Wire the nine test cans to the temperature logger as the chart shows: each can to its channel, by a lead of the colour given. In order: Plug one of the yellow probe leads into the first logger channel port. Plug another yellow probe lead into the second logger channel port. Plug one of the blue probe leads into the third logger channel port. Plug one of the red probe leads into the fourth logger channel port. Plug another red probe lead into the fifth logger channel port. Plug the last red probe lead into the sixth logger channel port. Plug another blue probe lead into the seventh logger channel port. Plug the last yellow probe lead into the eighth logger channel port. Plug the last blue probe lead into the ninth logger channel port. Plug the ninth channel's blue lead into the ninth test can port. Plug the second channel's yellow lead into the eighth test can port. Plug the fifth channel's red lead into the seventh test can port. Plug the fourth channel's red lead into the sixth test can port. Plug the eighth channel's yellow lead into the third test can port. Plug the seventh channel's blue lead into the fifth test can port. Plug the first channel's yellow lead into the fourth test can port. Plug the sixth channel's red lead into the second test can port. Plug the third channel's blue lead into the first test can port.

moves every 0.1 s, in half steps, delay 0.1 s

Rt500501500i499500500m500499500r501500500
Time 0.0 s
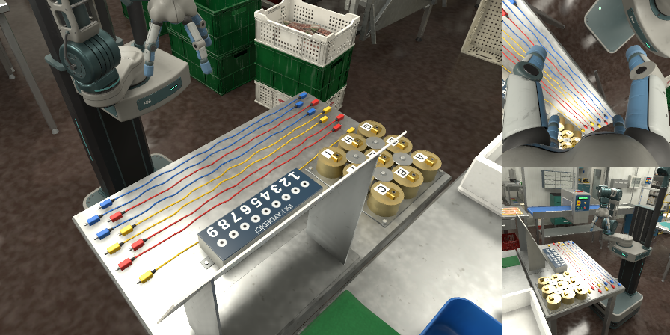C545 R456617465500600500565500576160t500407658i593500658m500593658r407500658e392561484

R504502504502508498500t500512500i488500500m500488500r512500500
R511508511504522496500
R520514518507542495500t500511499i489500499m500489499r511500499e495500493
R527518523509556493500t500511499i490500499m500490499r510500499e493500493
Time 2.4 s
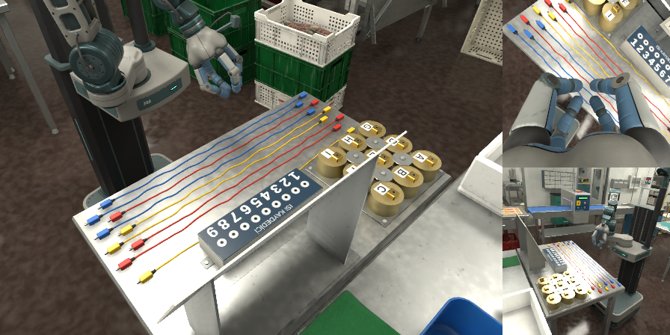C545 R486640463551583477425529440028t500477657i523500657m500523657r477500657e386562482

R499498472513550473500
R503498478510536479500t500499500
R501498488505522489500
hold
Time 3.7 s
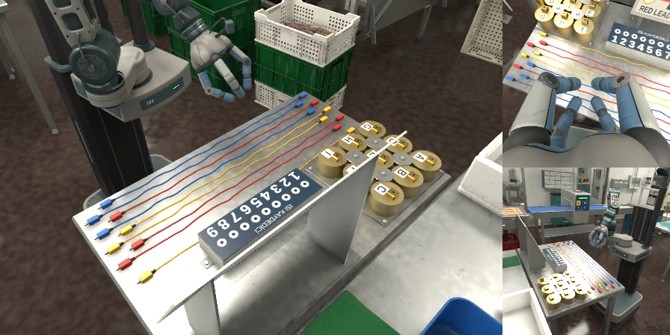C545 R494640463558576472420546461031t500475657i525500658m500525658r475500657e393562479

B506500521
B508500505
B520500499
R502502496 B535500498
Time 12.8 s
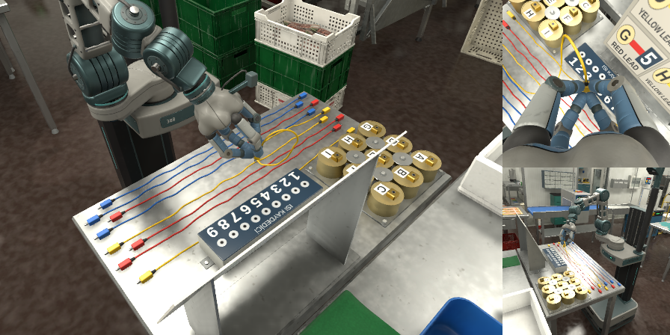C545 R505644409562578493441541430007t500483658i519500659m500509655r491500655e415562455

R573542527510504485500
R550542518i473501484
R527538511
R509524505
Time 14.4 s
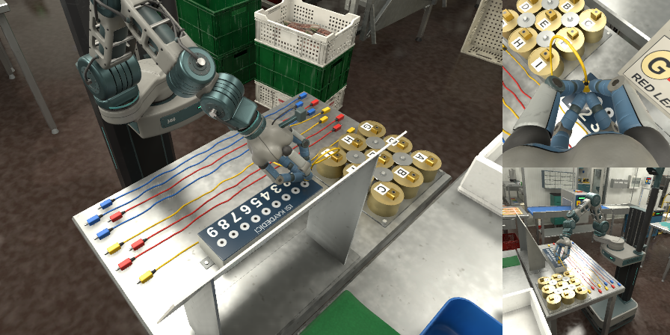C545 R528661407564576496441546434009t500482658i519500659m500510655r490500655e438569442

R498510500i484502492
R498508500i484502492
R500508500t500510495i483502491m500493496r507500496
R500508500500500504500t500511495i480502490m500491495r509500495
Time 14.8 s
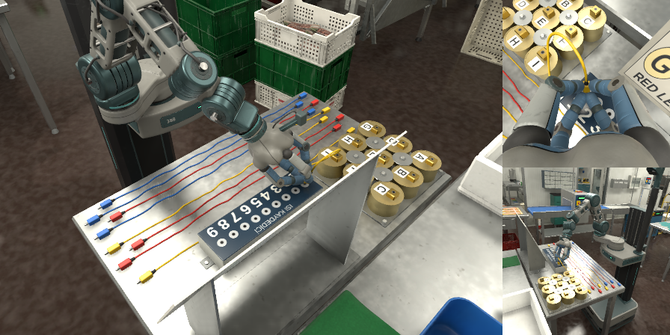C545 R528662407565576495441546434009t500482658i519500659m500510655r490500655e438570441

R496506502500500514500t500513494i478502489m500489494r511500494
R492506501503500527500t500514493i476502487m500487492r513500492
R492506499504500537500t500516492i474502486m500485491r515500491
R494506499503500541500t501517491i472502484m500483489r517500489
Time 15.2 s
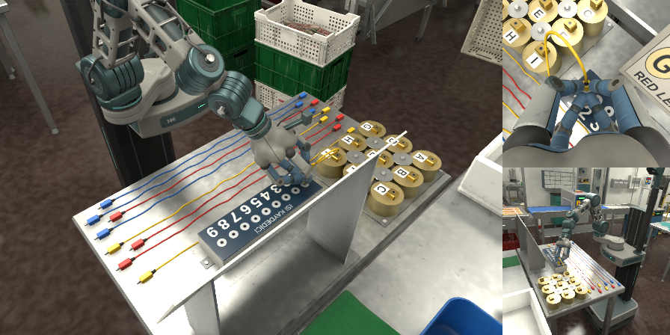C545 R527662407553585496435537434008t500483658i519500658m500509655r491500655e441569442

R498506500503500541500i472502484
R500508502503500541500i472502484r516500490
R500508502503500527500i472502484m500484490
R500508502501500512500t501516492i472502484
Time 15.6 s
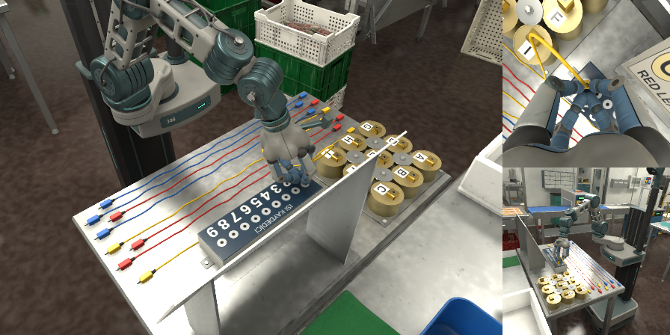C545 R527662407531595498428522434007t500483657i519500658m500509655r491500655e450570442

Ri472502484
Ri472502484
Ri472503484
Ri472503484
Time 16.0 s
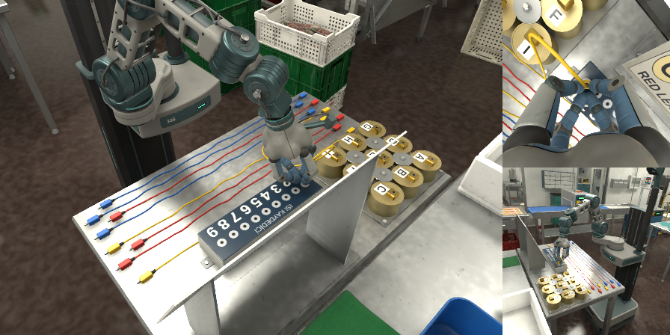C545 R526662407531595498428522434007t500483657i519500658m500509655r491500655e450570442

Rt501515493i472503484
Rt501518491i468503481m500480487r520500487
R496512502t501522488i463503475m500475482r525500482
R496516502i462503475e501512494
R496520500t501522488i463503475m500475482r525500482e503512494
R496522500t501521488i463503475
R500522500t501521488i463503475
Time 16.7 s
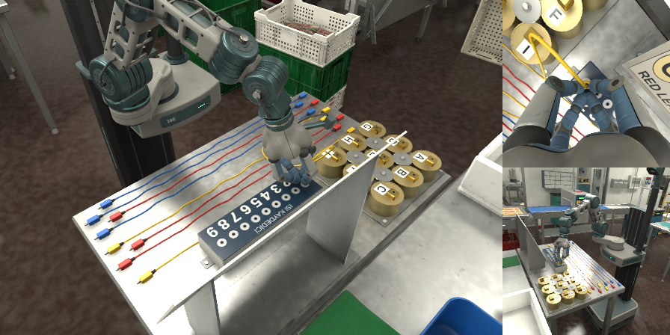C545 R526663407531595498428522434006t500484657i519500658m500509654r491500654e450571442

R498520502t501521488i463503475
Rt501521488i463503475
Rt500523486i463500476m500474481
Rr526500481
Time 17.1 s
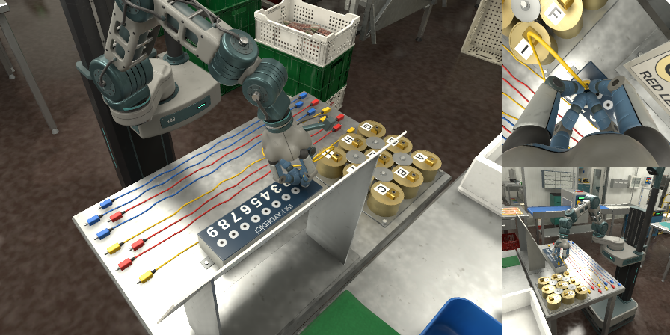C545 R526664407531595497428522434005t500484657i519500658m500509654r491500654e450571442

Ri463500475
Rt500518490i471500483m500480486r520500486
R498514500t500506497i489500495m500493496r507500496
R498510500t500499500i501500500m500501500r499500500
R498508500t500497500i503500500m500503500r497500500
R500506500t500496500i504500500m500504500r496500500
R500502500t500492500i506500499m500510501r490500501
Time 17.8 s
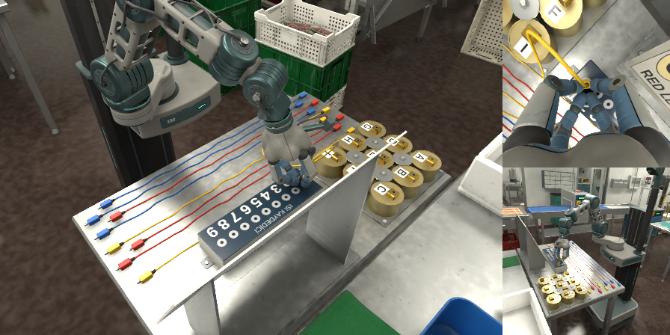C545 R526664407530595498428521434012t500481657i522500659m500512655r488500655e450572442

R500498500t500492500i505500499m500511502r489500502
Rt500495500i502500499m500509502r491500502
Rt500500501m500505501r494500501
R500498500t500502501i499500500m500504501
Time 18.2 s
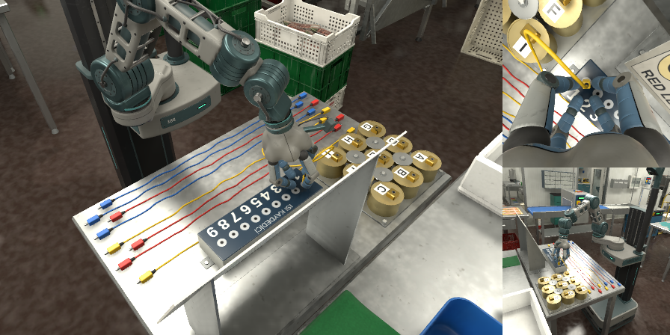C545 R526664407529596498427521434030t500473657i526500658m500522657r478500657e451572442

R500494500t500502500i499500500r497500501
R500484500
R498474500
R492460499
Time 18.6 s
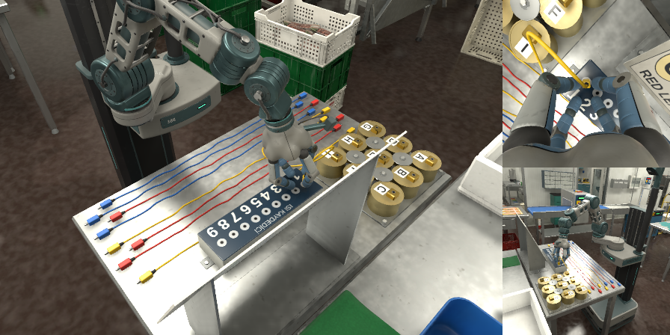C545 R526662407529596498427521434031t500475658i526500658m500525658r475500658e450571442

R483450494
R461444485500500504500
R438446477499498508500
R417452470494494513500
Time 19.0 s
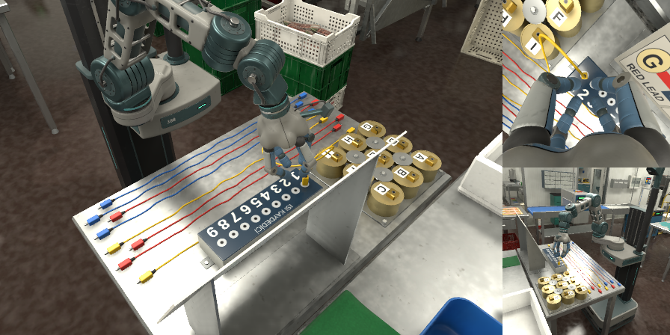C545 R520651405528596497427519434031t500475658i525500658m500525658r475500658e443567444

R401460464491490521500
R394468461491488529500
R392476461492488533500
R394484461492486533500
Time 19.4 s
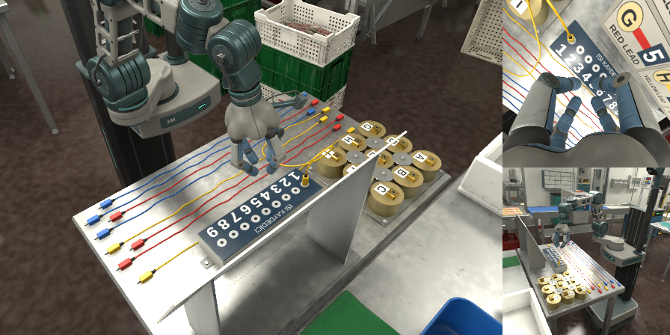C545 R499643398513599493430504428031t500475658i525500658m500525658r475500658e435565447

R392488461492486535500
R392494461492486537500
R394498461492486537500
R394504461493486539500
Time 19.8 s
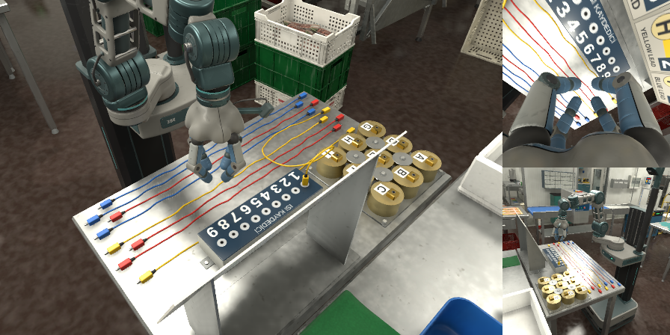C545 R476641389491599488439485422031t500475658i525500658m500525658r475500658e435564448

R392508461495486540500
R394514463495486540500
R394518463495486540500
R396526462498488538500
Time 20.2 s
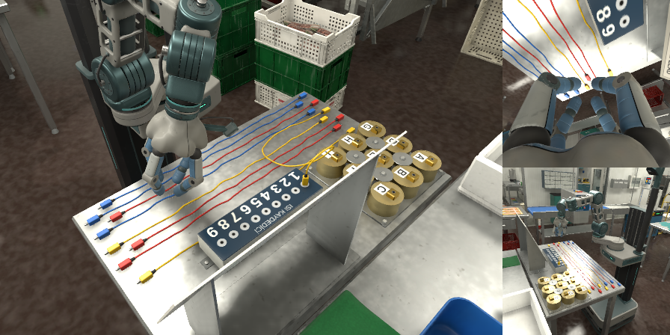C545 R453642381468593483454469417031t500475658i525500658m500525658r475500658e439565445

R398534462500490536500
R401548464500490534500e500520464
R411560467499490530500
R430570476498494518500
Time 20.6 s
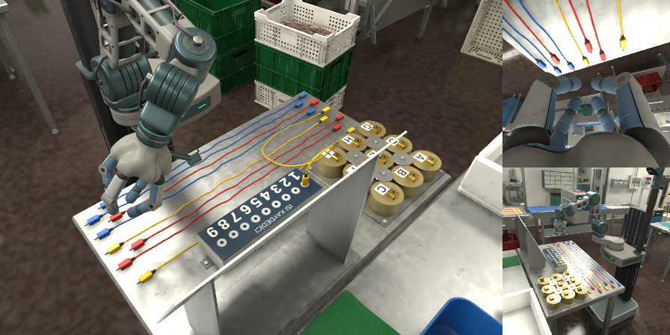C545 R431650374448583480469460414031t500475658i525500658m500525658r475500658e439569438

R453570485
R475560491
R488546497
R496526500
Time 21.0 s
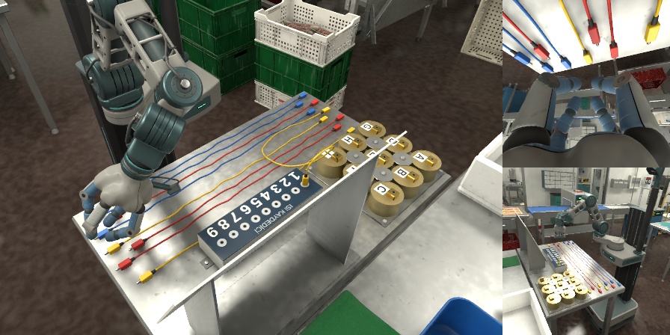C545 R422663370444580479472458414031t500475658i525500658m500525658r475500658e438572433

hold
hold
hold
R506516499
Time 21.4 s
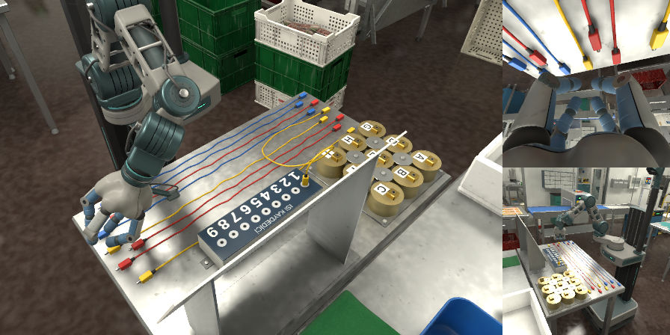C545 R422665370444580478472457414031t500475658i525500658m500525658r475500658e438572433

R508532499500502502500
R510540501
R508536501
R504530502
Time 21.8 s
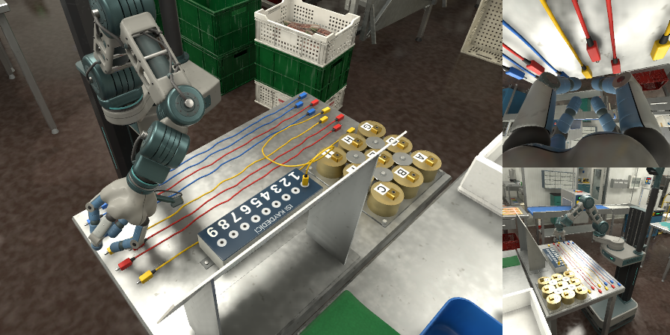C545 R424672370443579479472457414031t500475658i525500658m500525658r475500658e442576430

R502524502
R502516500
R500510502t500506500i494500500m500494500r507500500
R500508500t500511501i489500501m500488500r513500500
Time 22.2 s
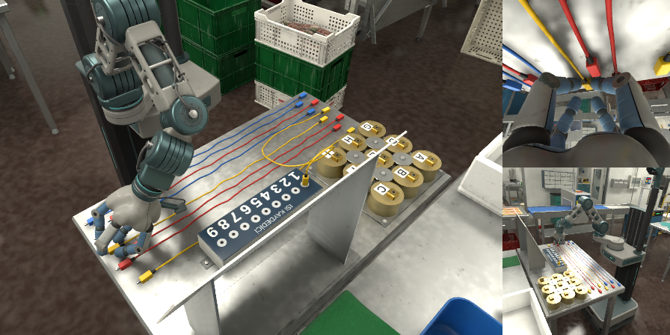C545 R424676371443579479472457414029t500477657i523500657m500525658r475500658e443577429

R500508500t500504500i499500500m500495499r505500499
Rt500502497i494500496m500494496r506500496
R496508500502500500500t500507493i486500490m500489491r511500491
R498506500t500511492i481500488m500484489r516500489
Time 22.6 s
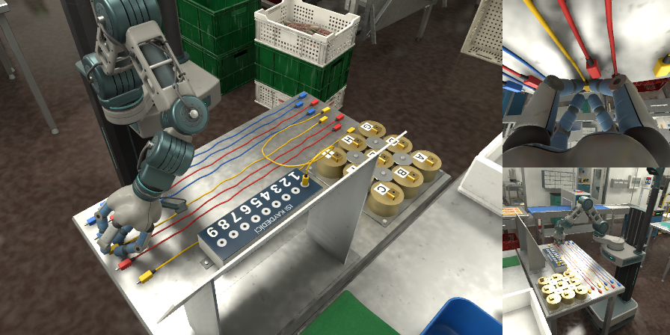C545 R424676371443580479472457414016t500480657i520500657m500516655r484500656e443577429

Rt500510494i482500490m500488492r512500492
Ri484500491m500492495r508500495
R500502500r507500496
hold
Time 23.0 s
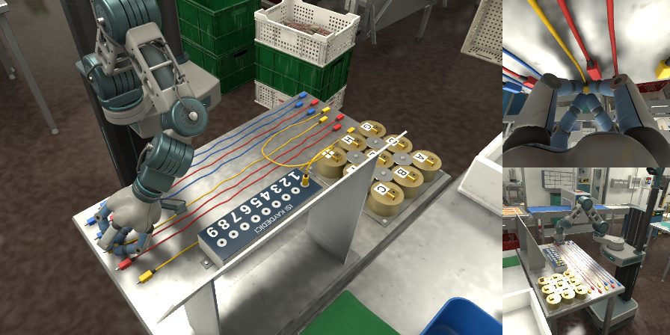C545 R424677371443580479472457414010t500481655i518500655m500510651r490500651e443577429

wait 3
R500500500
R500496500
R500488500t500507497i487500493m500496498r504500498
R500478500t500503499i494500497m500502501r498500501
R500460500t500502500i496499498m500504502r496500502
R504444500500500498500
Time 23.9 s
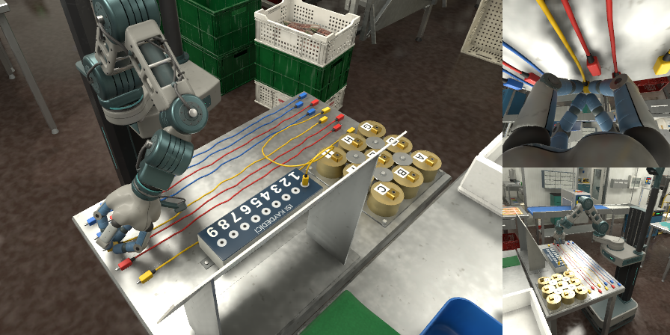C545 R424673371443580479472458414013t500480655i518500655m500512652r489500652e442575431

R513428508499502494500i496499498
R523416511499502488500t500506497i493499497m500498499r501500499
R540410519499504474500t500507497i491499496m500496498r504500498
R557412527499508460500t500508496i489499494m500494497r506500497
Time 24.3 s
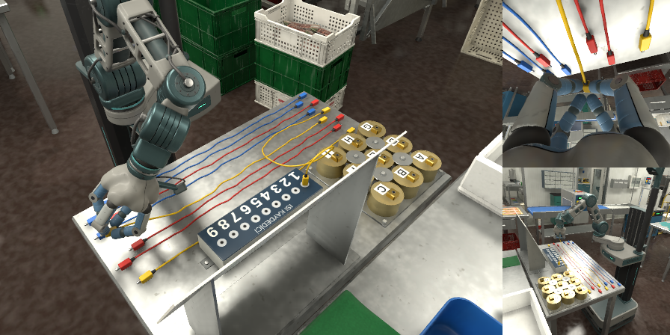C545 R428657372449584479468459414014t500480656i519500655m500513653r487500653e436568440

R572426535500510452500t500509496i487499493m500493496r507500496
R584442540500512448500t500510495i485499492m500492495r508500495e431480554
R592456541503512444500t500511495i484499492m500492495r508500495
R593468545505512442500i485499492m500492496
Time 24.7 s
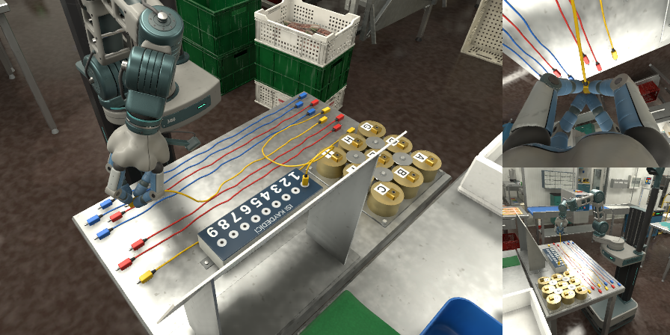C545 R445643380480596480450472418011t500480655i518500655m500510651r490500651e422563451

R599480546507512442500i485499492
R603488548511512441500i485499492
R605496550513512439500i485498492
R607502551515512439500i485498492
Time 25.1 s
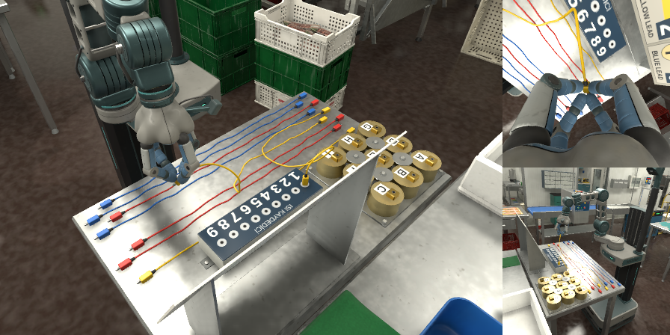C545 R467639389517597484437499422010t500481655i518500655m500510651r490500651e414561457

R609510551517510442500i485498492
R609516549519510444500i485498492
R609524549518508448500i485498492
R607532549517506454500i485498492
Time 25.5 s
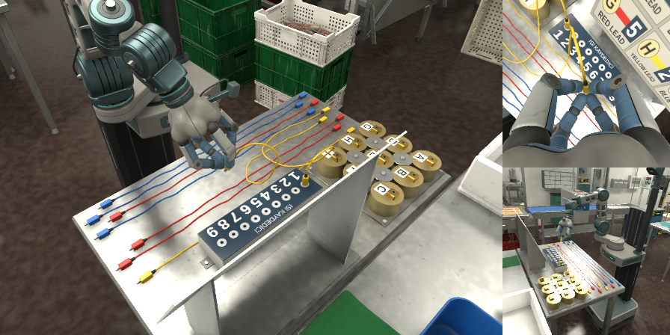C545 R491641400552585491437532429010t500481655i518500655m500510651r490500651e415562455

R594538543512504469500i485498492
R575542533506502485500i485498492
R550542522i485498492
R527538511i485498492
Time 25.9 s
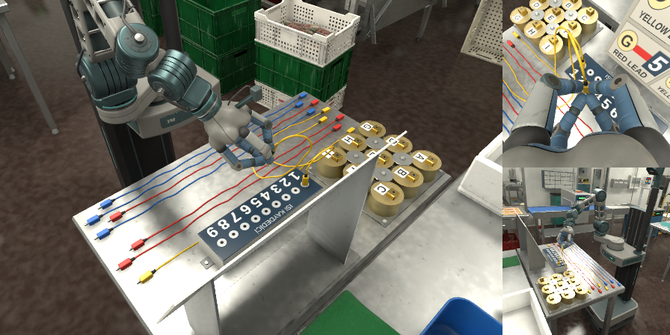C545 R509649408566575496442547433010t500481655i518500655m500510651r490500651e423563450

R509524505i485497492
Rt500509496i489497494m500496498r504500498
Rt500504498i495497498m500502501r498500501
Rt500503499i498497499m500504502r496500502
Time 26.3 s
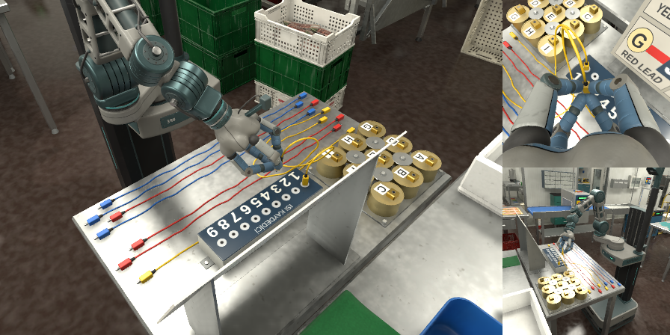C545 R511653409567574495443547433011t500480655i518500655m500510652r490500651e424563449

Ri497497499
Ri496497499
Rt500505498i495497498r500500501
Ri495497498m500499500r501500500
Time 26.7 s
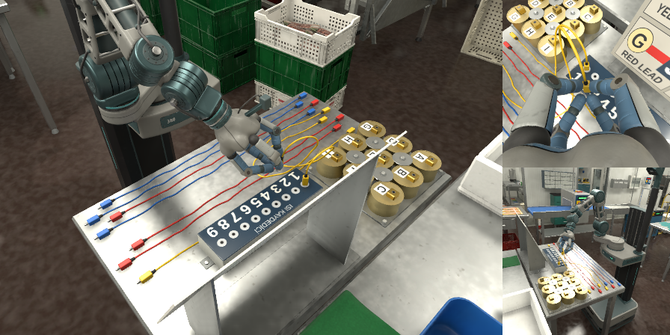C545 R511653409567574495443547433015t500480656i519500656m500514653r486500653e424563449

Ri494497498
Ri494497498
R502502498i494497498
R513506491i494497497
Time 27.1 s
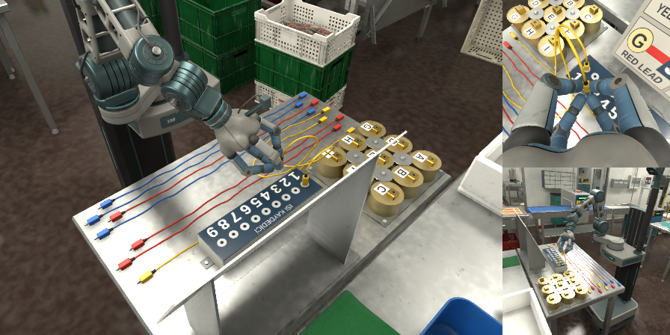C545 R511653408567574495443547433014t500480656i519500656m500513653r487500653e425564449

R528512483502500498500i494497497
R541522477506500499500i494497497e535522458
R547530473508500499500i495497497
R537534478508502499500i493497496r501500499
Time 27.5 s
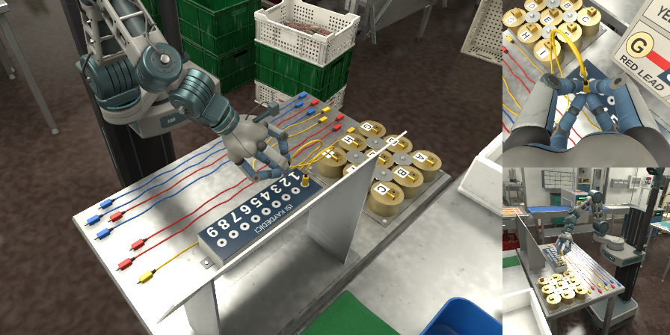C545 R518657405567574498443550435014t500480656i519500656m500513653r487500653e432567441

R526532485t499506497i491497495m500497498r504500498
R511524493t499505498i493497497m500499499r501500499
R502516498i495497498m500501500r499500500
R498512500i495497498r499500501
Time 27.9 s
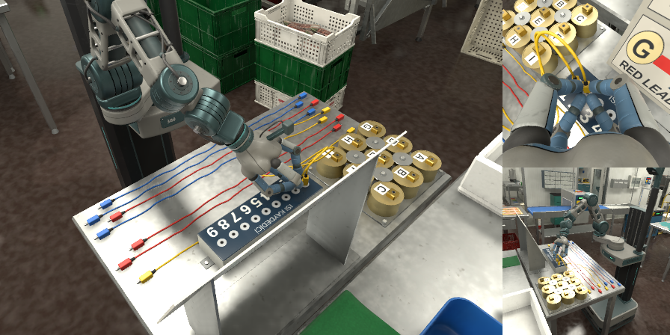C545 R522663402567574500443552436013t500480655i519500656m500512653r488500652e436570437

R500508500i495497498
R500508500t499504499i495497498
R500506500502500502500t499505498i492497496m500498499r502500499
R496504500502498514500t499507497i489497495m500495498r505500497
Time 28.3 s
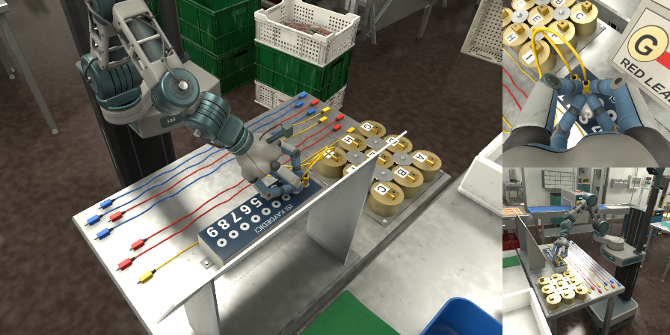C545 R522664402568574499443552436014t500480656i520500656m500513653r487500653e437571436

R494500499503498529500t499505498i492497496m500498499r502500499
R496500500502498538500t499506497i490497495m500497498r503500498
R498498500503498543500t499507497i487496494m500495498r505500498
R500500500503498545500t499509496i485496492m500493496r507500496
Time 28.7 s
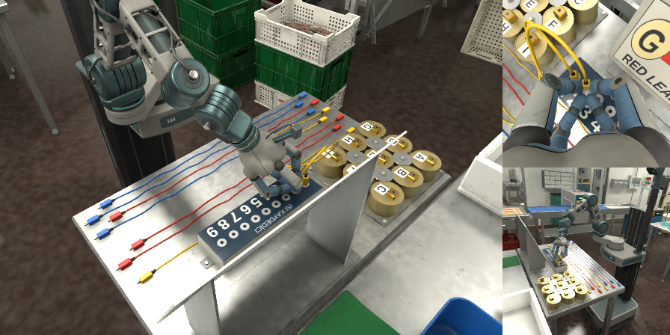C545 R521664402551586502434540436011t500481655i519500656m500511652r489500652e442570438

R502502500503498541500t499510495i483496491m500491495r509500495
R502504500501498526500t499510495i482496491m500491495
R500504500501500512500t499510495i483496491
Rt499510495i483496491
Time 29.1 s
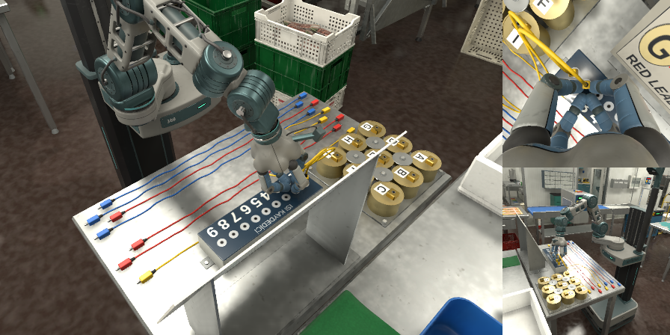C545 R521664402531595504428526436009t500482655i518500655m500510651r490500652e449571438

Rt499510495i483496491
Rt499513494i479496488m500488493r512500492
R498506502498500502500t499519490i470497481m500480486r520500486
R496506502494500501500t499519489i469497480m500479485r521500485
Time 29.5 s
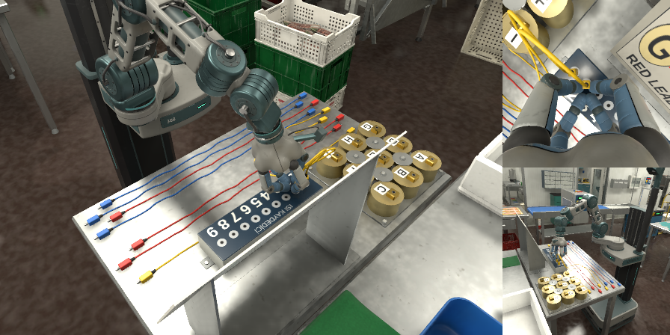C545 R521664402530595503427525436008t500482655i518500655m500509651r491500651e449570438

R496510502t499519489i469497479r521500485
R498512502t499519489i470497479
R498516502t499519489i470497479
R498520502t499519489i470497480
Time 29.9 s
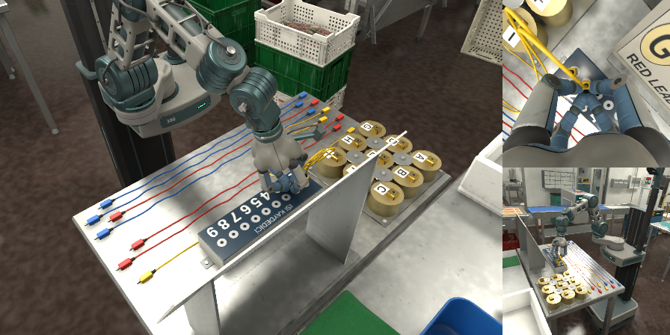C545 R521664402531595501428524435007t500482655i517500655m500509651r491500651e449570439

R498522500t499519489i470497480
R498522500t499519489i470497480
Rt499519489i470497480
R500516500
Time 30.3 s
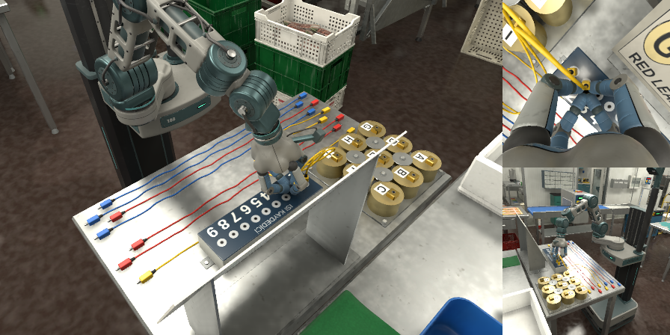C545 R520666402531595501428524435007t500482654i517500655m500509651r491500651e449570439

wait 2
R500512500t500510495i484500491m500489493r511500493
R500508500t500499500i499500500m500500501r501500500
R500508500t500498500i502500500m500502500r498500500
R500506500
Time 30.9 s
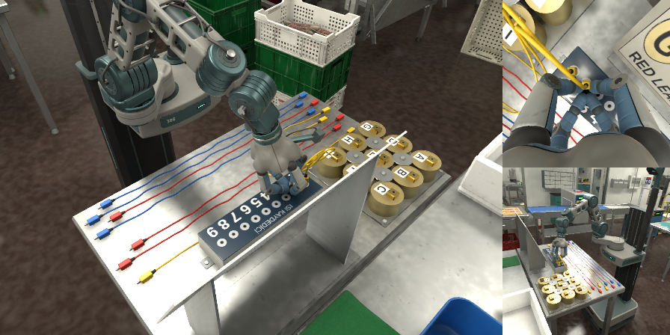C545 R520666402530595501427524435012t500480655i519500655m500511652r489500652e449570439

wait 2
R502502500
R502500500
Rt500501500
R502496500i498500500
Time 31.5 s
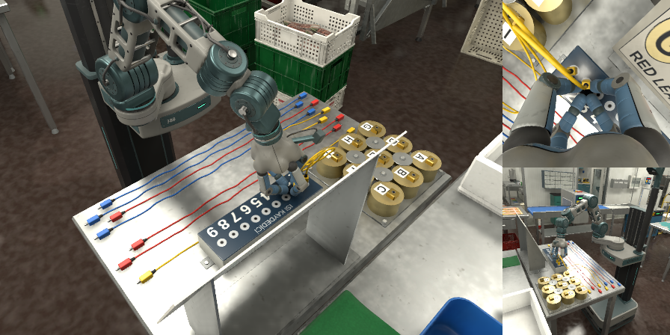C545 R520666402530595501427523436013t500479655i520500655m500512651r488500652e450570439

R502484500t500502500
R500472500t500502499i498500499
R492456499
R478446499500498502500
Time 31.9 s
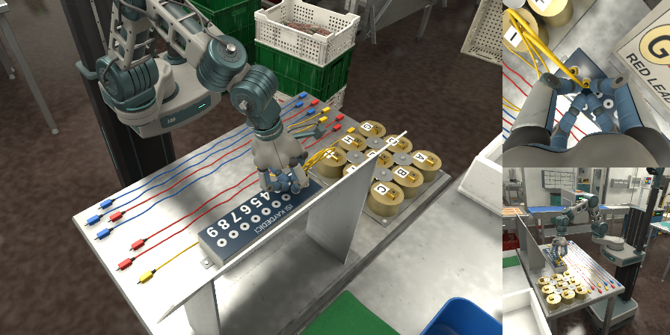C545 R520661402530595501427523435012t500481655i520500655m500512652r488500652e448569440

R452440498498496504500t500500501i501500500m500504501r496500501
R426442499495494507500t500497502i503500502m500508504r492500504
R398450498490488515500t500495502i505500502m500510504r490500504
R383460498485482524500t500496502i504500502m500509504r491500504
